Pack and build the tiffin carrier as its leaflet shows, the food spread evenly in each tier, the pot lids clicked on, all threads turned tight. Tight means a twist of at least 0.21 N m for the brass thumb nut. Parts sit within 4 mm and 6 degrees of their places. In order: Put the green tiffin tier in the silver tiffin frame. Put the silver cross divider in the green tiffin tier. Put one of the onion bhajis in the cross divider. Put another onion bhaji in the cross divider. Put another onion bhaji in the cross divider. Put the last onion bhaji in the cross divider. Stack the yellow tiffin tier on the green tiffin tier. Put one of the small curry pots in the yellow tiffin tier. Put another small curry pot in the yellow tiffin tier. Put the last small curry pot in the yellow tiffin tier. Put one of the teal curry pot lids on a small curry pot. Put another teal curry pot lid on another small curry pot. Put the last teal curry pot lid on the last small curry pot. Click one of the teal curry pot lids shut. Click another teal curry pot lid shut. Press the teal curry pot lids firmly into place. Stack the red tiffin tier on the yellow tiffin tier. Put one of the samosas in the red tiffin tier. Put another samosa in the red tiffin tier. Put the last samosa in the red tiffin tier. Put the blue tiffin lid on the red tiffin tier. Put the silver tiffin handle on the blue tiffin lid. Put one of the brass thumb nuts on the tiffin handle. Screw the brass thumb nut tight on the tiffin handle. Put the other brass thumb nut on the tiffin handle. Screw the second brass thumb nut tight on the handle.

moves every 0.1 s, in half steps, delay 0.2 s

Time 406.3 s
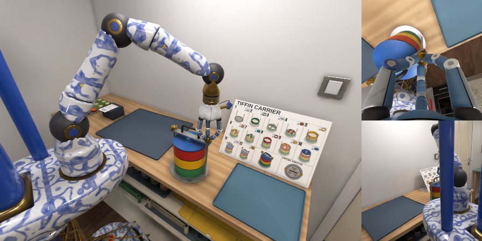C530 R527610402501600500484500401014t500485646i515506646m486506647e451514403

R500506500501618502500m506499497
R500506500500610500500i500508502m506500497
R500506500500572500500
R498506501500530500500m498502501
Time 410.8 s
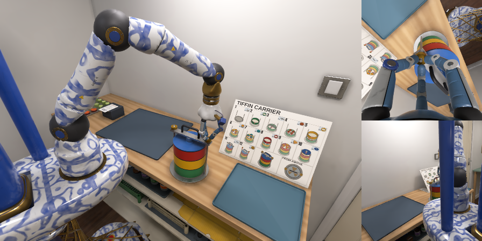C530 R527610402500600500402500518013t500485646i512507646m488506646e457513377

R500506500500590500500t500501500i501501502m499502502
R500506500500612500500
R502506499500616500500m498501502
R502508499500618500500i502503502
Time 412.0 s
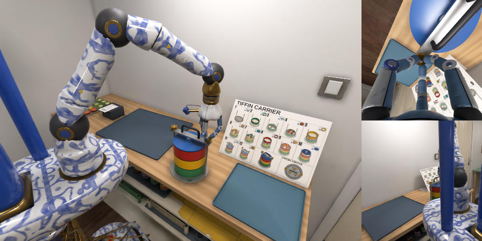C530 R527610402501600500564499577014t500485647i513508647m488510647e454512389

R498506499500620500500i499498499m496496501
R497506497501618502500m494495501
R498506499501618502500
R498506499501620502500m493495502
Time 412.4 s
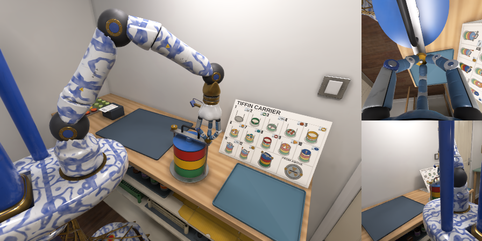C530 R527610402501600500600499504014t500485647i514508647m490510646e453512394

R498506501500620500500t500499500m493496502
R499506498500618500500i498500500m493497503
R498506499501618502500
R498506501502616501500m492498503
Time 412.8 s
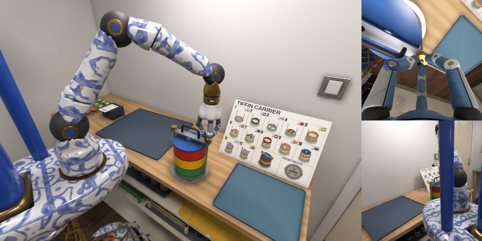C530 R527610402500600499570499428012t500486646i514508647m489506645e453513399

R498506501500618500500m492499503
R496508501500618500500m491500503
R497506503500618500500i498500499
R499506502500618500500m490501504
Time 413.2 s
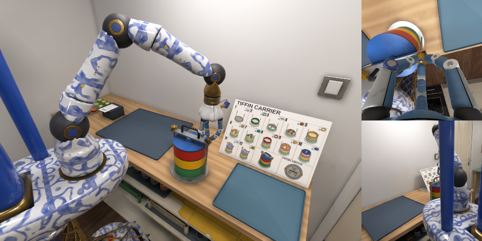C530 R527610402500600500504500400012t500485647i513507647m489505645e452514402

R499506502502618499500i498501499m490501504
R499506504502620499500m489501504
R501506504500610500500t500501500m489501504
R501506504500572500500m488501504
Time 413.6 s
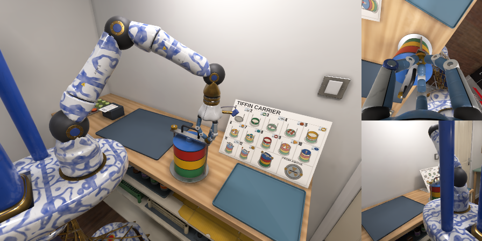C530 R527610401500600500422500438012t500484647i512507646m489506645e451517410

Ri500500501
Rm487501505
R501506504500502500500
R501498502500500500500t500498500i503501500m484503505
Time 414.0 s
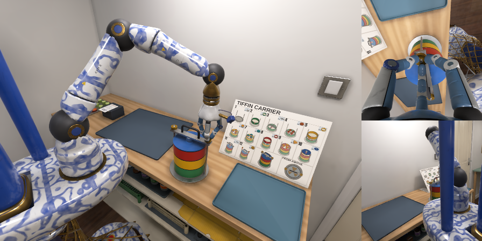C530 R527610401500600500403500475012t500485647i513508646m489507646e451518412

R501488502500502500500t500491500i508504500m478507504
R501480504500496500500t500486500i511506500m474511502
R501484504500462500500t500489500i509505500m493507498
R501492502500424500500t500495500m504502497
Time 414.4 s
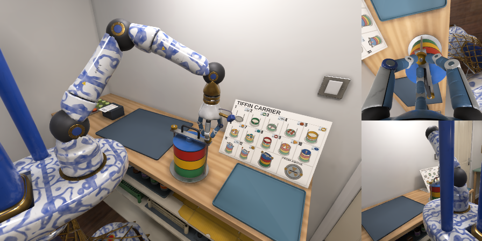C530 R527609402500600500403500475028t500480647i516509647m474510650e450518412

R502498499500404500500m509499498
R499500498499400498500m507501499
R500500500499400498500m504501500
R500500500500400500500m502501500
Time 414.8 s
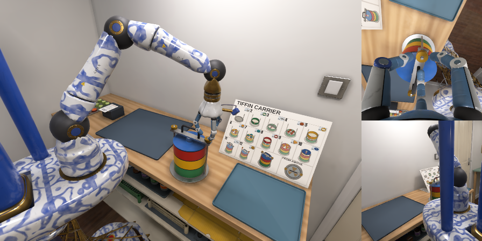C530 R527607402500600500437500422039t500472647i524513647m474513647e450515407

R502500501500398500500
R502500499500400500500
R500500500500400500500
R501500502500406500500
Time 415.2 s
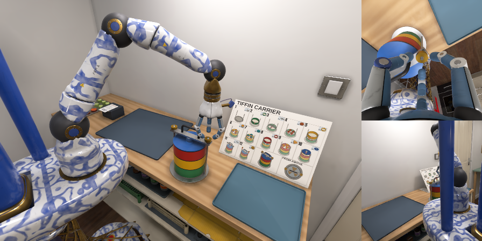C530 R527607402500600500495500400039t500472647i524514647m476514647e451514403

R500498500500440500500
hold
R500500500
hold
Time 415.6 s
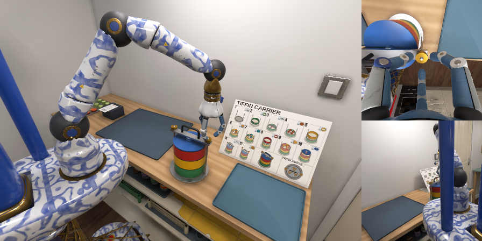C530 R527607402500600500547500412039t500472647i524514647m476514647e452513399

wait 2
R499512498
R499524498
R499528498500498500500
R500522500
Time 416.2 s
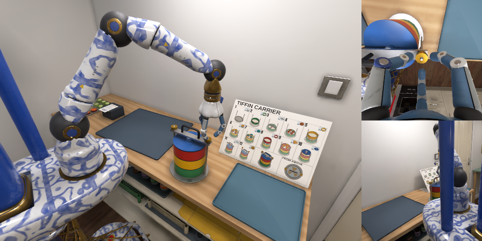C530 R527609402500600500547500412039t500472647i524514647m476514647e452514400

R498512501
hold
R500500500
hold
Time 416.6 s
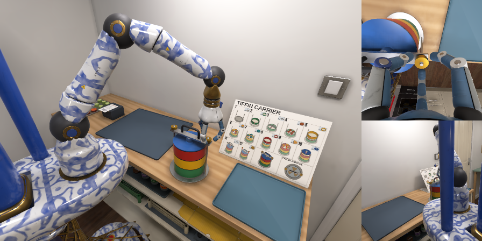C530 R527613402500600500548500412039t500472647i524514647m476514647e453514400

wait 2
Rt500506500i495497500m505497500
hold
Rt500506500i495497500
Rt500506500i495497500m505497500
Rt500506500i495497500m505497500
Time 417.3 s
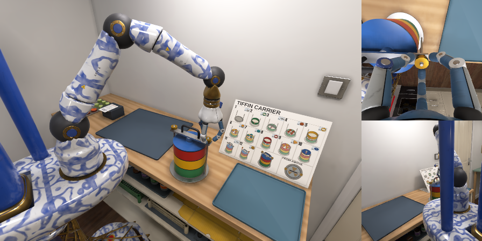C530 R527613402500600500548500412030t500477647i520511647m480512647e453514400

Rt500500499i495497500m501499500
Rt500505497i494497497m506496497
Rt500512494i486492492m514492492
Rt500518492i481489488m520488488
Rt500514494i485492491m516491491
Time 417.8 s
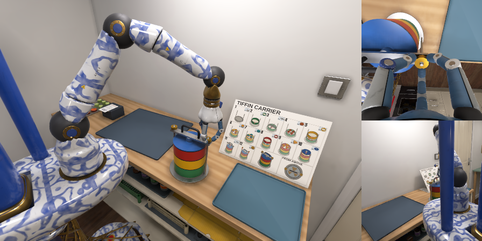C530 R527613402500600500548500412024t500479647i517509647m482510647e453514400

hold
Rt500515493i483491490m518490490
Rt500516493i481489489m520488489
Rt500518491i479488487m522487486
hold
R499498498500510500500
R500498500500530500500m522487487
R500498500499542498500
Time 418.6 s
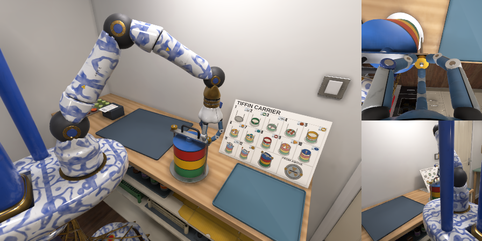C530 R527613402500600500547500412022t500481646i516509646m483510646e453514400

R500498500499548498500t500515494i481492490m518488490
R500498500500548500500t500512495i483495492m514488492
R500498500500548500500i482496492m513487492
R500498500500548500500t500513494i480496491m514486491
